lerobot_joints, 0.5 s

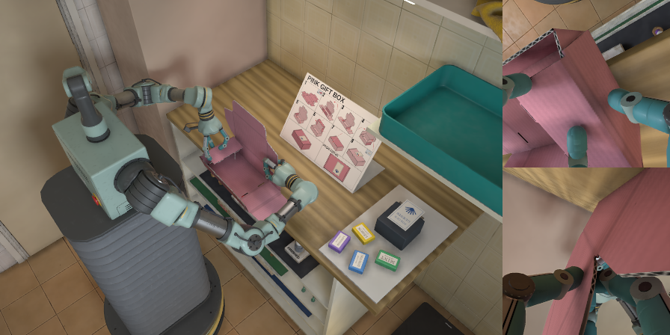R joints 33 30 -22 69 144 -97 -140, 533 -140 901, 5 98 -20, -99 7 9, 0, tips 0 -11 144, 3 3 141, -7 4 143. L joints 58 29 -64 109 109 -115 17, 441 67 879, -1 -24 -97, 4 97 -24, 57, tips 0 30 145, 51 -32 147, -11 -16 137. Torso joints 385. Base. Camera -184 -1024 2191, 38 53 -76, 77 -63 -5
{"right_j1.pos": 33.5, "right_j2.pos": 29.8, "right_j3.pos": -22.3, "right_j4.pos": 68.5, "right_j5.pos": 143.6, "right_j6.pos": -96.8, "right_j7.pos": -139.8, "right_grip.pos": 0, "right_thumb_x.pos": 0.0, "right_thumb_y.pos": -10.5, "right_thumb_z.pos": 144.1, "right_index_x.pos": 3.4, "right_index_y.pos": 2.8, "right_index_z.pos": 141.2, "right_middle_x.pos": -6.7, "right_middle_y.pos": 3.7, "right_middle_z.pos": 142.8, "left_j1.pos": 57.7, "left_j2.pos": 28.9, "left_j3.pos": -64.2, "left_j4.pos": 109.4, "left_j5.pos": 108.9, "left_j6.pos": -114.6, "left_j7.pos": 17.2, "left_grip.pos": 40, "left_thumb_x.pos": 0.0, "left_thumb_y.pos": 30.3, "left_thumb_z.pos": 145.0, "left_index_x.pos": 51.4, "left_index_y.pos": -31.8, "left_index_z.pos": 146.7, "left_middle_x.pos": -10.9, "left_middle_y.pos": -15.9, "left_middle_z.pos": 136.8, "t1.pos": 385.1, "forward.pos": 0.0, "left.pos": 0.0, "turn_left.pos": 0.0}

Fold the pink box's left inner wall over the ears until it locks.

{"right_j1.pos": 33.2, "right_j2.pos": 29.7, "right_j3.pos": -22.7, "right_j4.pos": 68.2, "right_j5.pos": 143.2, "right_j6.pos": -97.1, "right_j7.pos": -139.7, "right_grip.pos": 5, "right_thumb_x.pos": 0.0, "right_thumb_y.pos": 6.4, "right_thumb_z.pos": 133.8, "right_index_x.pos": -11.8, "right_index_y.pos": -6.8, "right_index_z.pos": 128.9, "right_middle_x.pos": 12.6, "right_middle_y.pos": -6.9, "right_middle_z.pos": 128.3, "left_j1.pos": 49.2, "left_j2.pos": 35.0, "left_j3.pos": -53.4, "left_j4.pos": 111.4, "left_j5.pos": 108.4, "left_j6.pos": -104.6, "left_j7.pos": 3.6, "left_grip.pos": 52, "left_thumb_x.pos": 0.0, "left_thumb_y.pos": 43.6, "left_thumb_z.pos": 146.4, "left_index_x.pos": 34.7, "left_index_y.pos": -19.1, "left_index_z.pos": 146.0, "left_middle_x.pos": -45.5, "left_middle_y.pos": -25.8, "left_middle_z.pos": 146.9, "t1.pos": 384.5, "forward.pos": 0.1, "left.pos": 0.0, "turn_left.pos": 0.0}
